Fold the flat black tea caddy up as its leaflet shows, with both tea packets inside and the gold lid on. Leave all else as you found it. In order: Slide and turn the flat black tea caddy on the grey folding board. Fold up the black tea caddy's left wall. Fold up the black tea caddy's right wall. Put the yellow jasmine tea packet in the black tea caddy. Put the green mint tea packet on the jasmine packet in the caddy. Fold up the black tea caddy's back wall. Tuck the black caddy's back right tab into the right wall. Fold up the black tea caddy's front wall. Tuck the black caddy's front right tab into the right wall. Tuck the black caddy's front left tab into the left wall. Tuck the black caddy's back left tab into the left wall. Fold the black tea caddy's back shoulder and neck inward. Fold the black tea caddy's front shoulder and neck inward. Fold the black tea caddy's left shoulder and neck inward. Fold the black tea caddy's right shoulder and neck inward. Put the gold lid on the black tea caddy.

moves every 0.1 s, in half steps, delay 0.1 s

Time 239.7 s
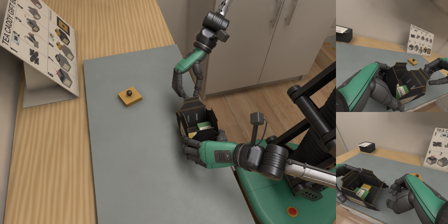C550 R517660400512586451403501477017t515531624i521563625m504563625r488564621l472566609e577602502 L525665365481556581597500523092t515509624i521401625m504403625r488402621l472407608e634625298

hold
R498516479501498502500 L500506500
R498530459501496502500
R504530449 L500508500
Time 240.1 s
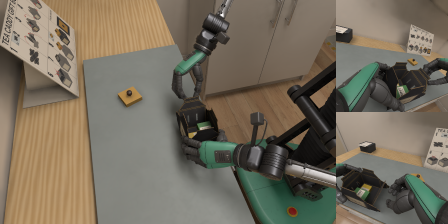C550 R517663396512587451403500476017t515531624i521563625m504563625r488564621l473566609e575604499 L524665365481556581597500523092t515509624i521401625m504403626r488402621l472407608e634625298

R506516453 Li498510501r500504501
R509504455
R508500461
R505500473 Li499508502r500503501
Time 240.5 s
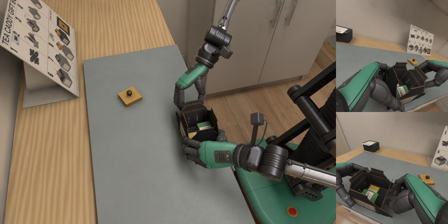C550 R519665387512587452403500475017t515531624i520563625m504563625r488564621l473566609e573609492 L524665365481556581597500523091t516509624i521402625m504403626r488403622l472407608e634625298

R500500491
R498494514i501501501
R490488538t500497500i502504501m500502500r500502500l500502500 L502508504
R473482555496504500500 Lr500502500
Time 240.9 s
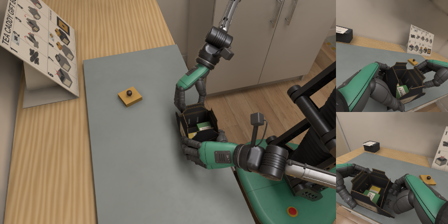C550 R518664390512587452403500475018t515531624i521563626m504563625r488564621l473566609e574608494 L524665365480556581597501523092t516509624i521401625m504403626r488402622l472407608e634625298

R463484556490508498500i500501500e512472534
R455488544482512495500
R450490531478514495500
R458494518482514495500
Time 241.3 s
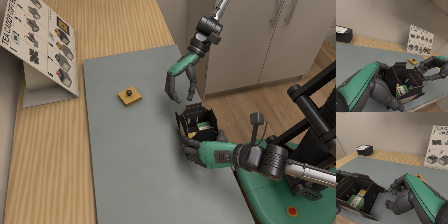C550 R509661398510581442401500483022t515528624i521565626m504565625r488566621l473567609e576604499 L524665365480556580597501523092t516509624i521401625m504403626r488402622l472407608e634625298

R469494510488510499500
R484496503493506499500
R493500504
R498500501
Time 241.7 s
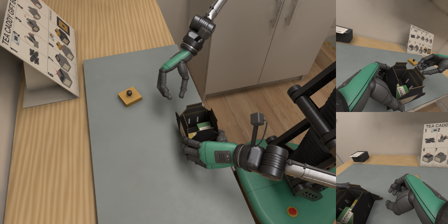C550 R505660400508577436401500488022t515528624i521565626m504565625r488566621l473567609e576605499 L524665365481556581597501523092t516509624i521401625m504403626r488402622l472407608e634625298

hold
hold
R499518485t500501500i500499500r500498500l500498500 Lt497484503r501503501
R501534470500502500500t501506499i500496499m500499500r500494500l500494500
R504540467500506500500t500504500i500495500m500495500r500496500l500495500
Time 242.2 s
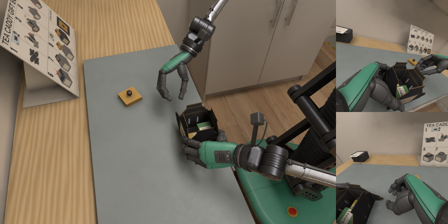C550 R505663397508577437401500488019t515530624i521563625m504565625r488563621l473565609e575607497 L524665365480556580597500523092t516509624i521401625m504403626r488402622l472407608e634625298

R502532472500512500500t500503500i500495500r500495500l500496500
R505528478500518500500t499502501m500495500l500498500 Lr500501500
R505522482500522500500t500503501i500496500m500495500r500495500l500496500
R502512490500516500500t500503500i500495500m500495500r500495500l500495500
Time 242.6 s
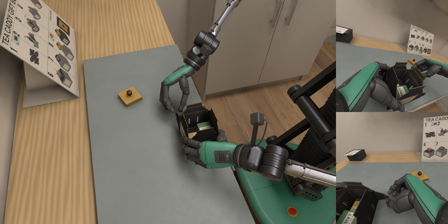C550 R506669392501577436400500499010t515534625i521558625m504559625r488558622l473561609e578615492 L524665365481556581597500523092t515509624i521401625m504403626r488402622l472407608e634625298

Rt500505500i500495500m500495500r500495500l500495500
R499500498t500505500i500494500m500495500r500495500l500495500
Rt500505500m500495500l500496500
Rt500505500
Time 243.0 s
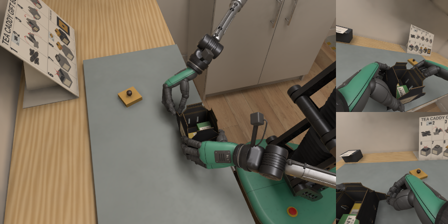C550 R506670391499577436400500502000t515539625i521553626m504552625r488552622l473554609e578617491 L524665365481556581597500523092t515509624i521401625m504403626r488402622l472407608e634625298

Rt500504498i500496498m500500499r500495500l500495500
Rt501510496i499493497m500499499
Rt502516493i499490495m500498498
R498500501i499490496
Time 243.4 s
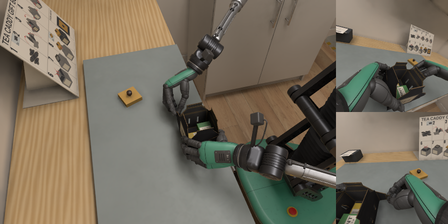C550 R506670391499577436400500502000t515542624i521552626m504551624r488547622l472550609e578617491 L524665365481556581597500523092t515509624i521401625m504403626r488402622l472407608e634625298

R498500501500502500500i499489496m501498499
R489500496500512500500t502513495
R484500490500522500500t502512495i498488495
R481500483500528500500m500498499
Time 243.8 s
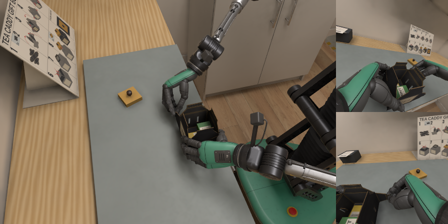C550 R504670390494577436400501509000t515543623i522552626m505550624r488547622l473549609e579619489 L524665365481556581597500523092t515509624i521401625m504403626r488402622l472407608e634625298

R485500478501530502500e501528462 Lr500503501
R491500473501530502500
R495500471500524500500t502510497i499491497
R500500478500494500500t501503499i500497499m500499500 Lr500501500
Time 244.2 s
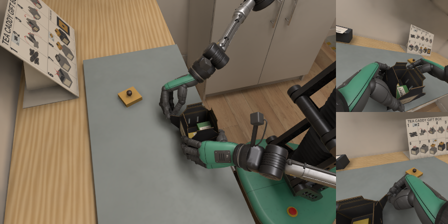C550 R501670386482577439404500529000t514543623i521553626m504550624r488547622l473549609e579625481 L524665365481556581597500523092t515509624i521401625m504403626r488402623l472407608e634625298

R505502488500462500500t500499500i500500499m500501500r500501500l500501500
R510502502500446500500t500498500i500500499m500502500r500502500l500502500
R512500505499446498500t499500500i500497499m500500499r500501500l500501500
R512500501500450500500t499500500i500496499m500501500e465440524
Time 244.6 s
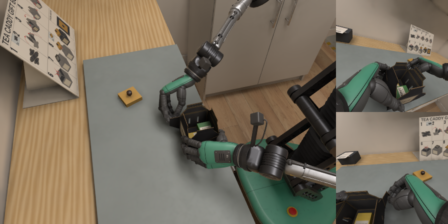C550 R503670385501577436400500499000t515541623i521558627m504551624r488548622l473551609e575618485 L524665365481556581597500523092t515509624i521401625m504403626r488402622l472407608e634625298

R512500492498454501500t500497500i500498499m500503500r500503500l500503500
R509500491500456500500t500489501i499506498m500508501r500513500l499512500
R509500491499460498500i499506497m500511501l499515500e472462489
R505500496500474500500i499502496m500509501r500508499l500509500
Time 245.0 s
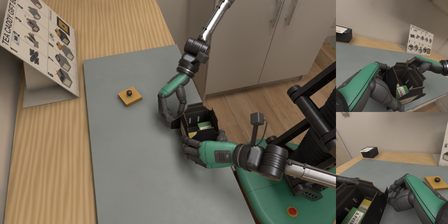C550 R506670384520577439405500470015t514533624i521567626m504559625r488558622l472561609e568607485 L525665365481556581597500523092t515509624i521401625m505403626r488402622l472407608e634625298

Rt501496500r500507500l501506500
R500498500i500496498 Lt499483503r499502500
Rt501496500i500497498m500504500r500506501l500505500
R491498500t500495500i500498499m500505500r500505500l500505500
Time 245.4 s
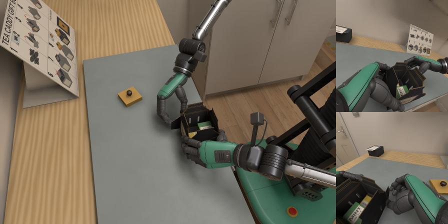C550 R506670383522577440406500465023t515529624i521570624m504564625r488565622l473567609e568607484 L525665365481556581597500522091t515509624i521401625m505403626r488402622l472407608e634625298

R484498499500502500500i500497499
R478498500500504500500i500498500
R477500502500506500500t500501500i500503501m500499500r500499500l500499500 Lt499484503r500503501
R492502506500506500500i500500502
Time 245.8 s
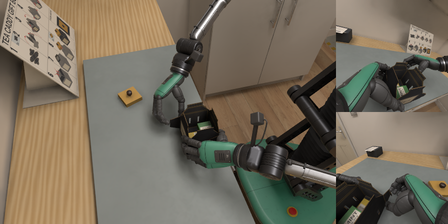C550 R502670384521577440406500467028t515526624i521568624m504568625r488569621l473570609e567607483 L524665365481556581597500523091t515508624i521401625m504403626r488402622l472407608e634625298

R509502509500506500500t500503500m500497500r500497500l500498500
R518502514 L502506499r500501500
R515498517500504500500t500502500i500496500m500498500r500498500l500498500
R515498517t500503500i500498500 L502508499
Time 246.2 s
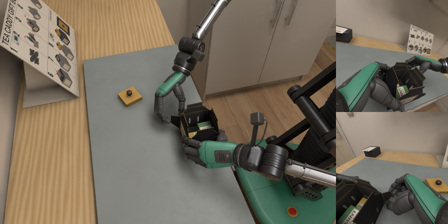C550 R505670386519577439405500470023t515528624i521567625m504565625r488566621l473568609e568607486 L524665365481556581597500523091t516508624i521401625m504403626r488402622l472407608e634625298

R517500516t500500501
R521500516500496500500t500502500i500498500
R524500517499490498500t501508498i500495499m500497500r500495500l499494500e503482521
R521500512t501514496i500492498m500496499r500494500
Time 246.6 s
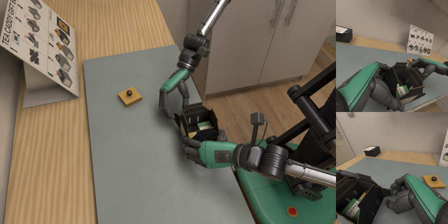C550 R509670390520577439405500468018t515532624i521565625m504564625r488564621l473566609e570606491 L525665365481556581597500523091t516508624i521401625m504403626r488402622l472407608e634625298

R516500506t501515495i500491497m500495498l500495500
R515502499500508500500t501511496i500492498m500496499r500497500l500498500
R516502497500520500500t500504499i500495499r500498500l500498500
R518502491500536500500t500502499
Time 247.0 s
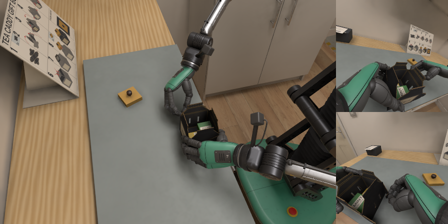C550 R512670390518577438404500473000t516545620i521557624m504559624r488559621l472561609e572607493 L524665365481556581597500523092t516509624i521401625m504403626r488402622l472407608e634625298

R514500493500548500500e556580497
R512498492500554500500t500499501i500498500m500499500r500498500l500498500
R511498495500558500500t499494503i500501501m500501501
R512500492500558500500t499491505i500505502m500500502r500501500l500501500
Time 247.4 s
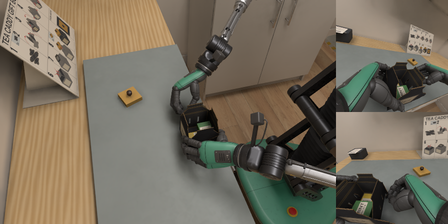C550 R514670389495577436400500508000t516543621i521557624m504558624r488557621l472559609e583622491 L524665365481556581597500523091t516508624i521401625m505403626r488402622l472407608e634625298

R512500492500558500500t500496502i500502501m500501501r500499500l500499500 L502508499
R511500490501552502500t501506498i500497499m500499499
R511500490501544502500t501511496i500494498m500498499r500499500e514538451
R507502492500534500500t501507497m500499499
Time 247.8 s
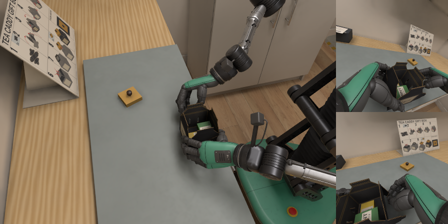C550 R516669388472577442410500543000t516544621i521557624m504558624r488556621l472558609e589632482 L525665365481556581597501523091t516508624i521401625m505403626r488402622l472407608e634625298

R505502496500524500500t500506498i500495498m500497499r500498500l500498500
R503502496502514499500t501504499
Rt500499501i500499500m500499500l500499500
Rt500494502i500502501m500501501
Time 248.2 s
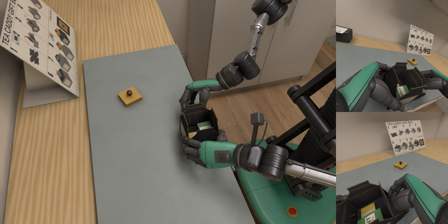C550 R516670387466577446415500553000t516547621i521555624m504556624r488554621l472556609e589635478 L525665365481556581597500523091t516508624i521401625m505403626r488402622l472407608e634625298

Rt500494502l500499500
Rt500495502r500499500
hold
hold
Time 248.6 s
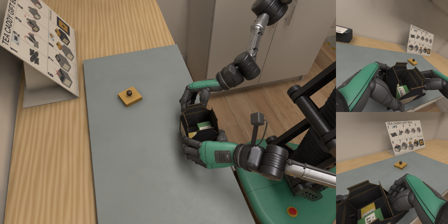C550 R516670387466577446415499553001t515541623i521557624m504557624r488553621l472555609e589635477 L525665365481556581597500523091t516508624i521401625m505403626r488402622l472407608e634625298

hold
R497500499500482500500
R495498498500462500500
R491498500500450500500t500499500
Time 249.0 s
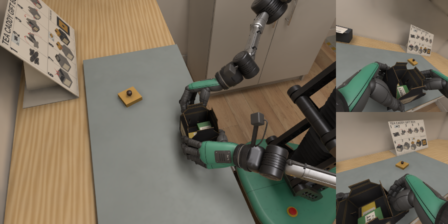C550 R516670387473577442409499542001t515541623i521557624m504557624r488553621l472555609e589633481 L525665365481556581597500523091t516508624i521401625m505403626r488402622l472407608e634625298

R490500498499450498500e476456547 Lt497484503r501502500
R490500498499456498500t500498501i500500501e475458535
R489498496500466500500t500499500e476466523
R488500495500474500500t500501500
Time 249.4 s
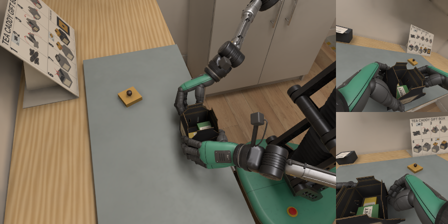C550 R515670386492577437401500513004t515538624i521557625m504557624r488553621l472555609e584625488 L524665365481556581597500523092t515509624i521401625m505403626r488402622l472407608e634625298

R488500495500478500500r500499500l500499500
R487500495500482500500t500501500
R489500496500486500500t501499500r500505500l500505500
R499500498500496500500
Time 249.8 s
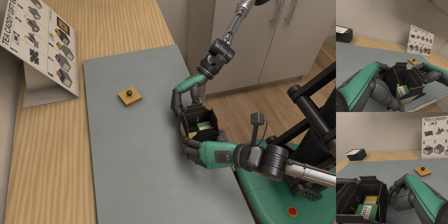C550 R513670385500577436400500500003t515539624i521557625m504557624r488553621l472555609e580621489 L524665365480556581597500523092t515509624i521401625m505403626r489402622l472407608e635625298

R507500501500504500500t501500500m500500501r500499500l500499500
R512500503500500500500t500499501m500501501r500502500l500502500
R512500503500490500500t500499500
R509500500500484500500t500498501
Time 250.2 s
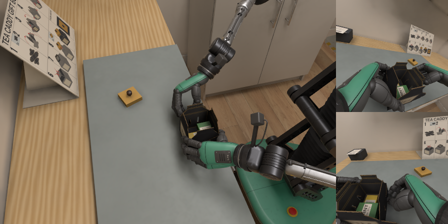C550 R515669386501577436400500498006t515538624i521558626m504557625r488557621l473559609e581621490 L524665365480556581597500523092t515509624i521401625m505403626r489402622l472407608e635625298

R505500497498486501500t500498500
R505500497499490498500
R505500496499494498500
Ri500496499
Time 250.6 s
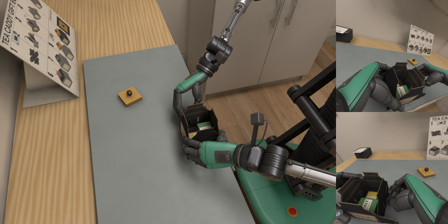C550 R516669386506577436400500491009t515536624i521560626m504558625r488558621l473560609e580619492 L525665365481556581597500523092t515509624i521401625m505403626r489402622l472407608e635625298

hold
R500500500500500500500i501495498
hold
hold
Lt499483503i500508501r499502500
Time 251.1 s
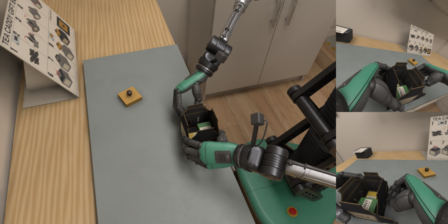C550 R516669387506577436400500491007t515536624i522557625m504558625r488558621l473560609e580618492 L525665365481556581597500523091t515508624i521402625m505403626r488402622l472407608e635625298

hold
R501500497500498500500
R505500493500490500500 L501508502
R509500491499486498500
R509500491497490499500i499498500 Lt499486503i500506502r500503501
Lt499486503
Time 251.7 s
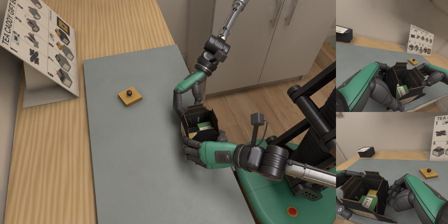C550 R516669386509577437401500485008t515536624i521559625m504558625r488558621l473560609e579617492 L525665365481556581597500523091t515508624i521402625m505403626r488402622l472407608e635625298

Lr500502500
Lt499483503i499508501r500501500
R504502498502494499500t500496500i501501499m500504500r500504500l500504500 Li499509501
R499496516502486499500t500493500i501504499m500507500r500507500l500506500 Lr500502500
R497486539502484499500t500497500i501501499m500503500r500503500l500503500
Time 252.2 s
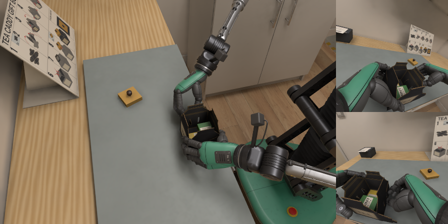C550 R517669386511577437402500483011t515534624i521560625m504560625r488560621l473562609e578615493 L525665365481556581597500523091t515508624i521402625m505403626r488402622l472407608e635625298

R512470556509494500500t500496500i500505500m500504500r500504500l500504500
R533462559517506503500l500502500 Lt499487503i499506501r500503501
R546460549520514504500 L501508502i499505501m499507500
R543466537517516503500 Lt499487503r500502500
